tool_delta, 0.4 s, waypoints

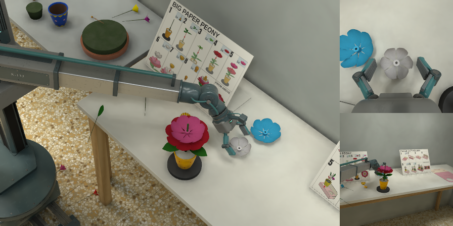R 302 1671 1178, 55 75 -36, -55 0 -84, 96. Base. Camera 1710, 2 79 62, 100 -3 0

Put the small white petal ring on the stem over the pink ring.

R495500506500499501500 B500500500
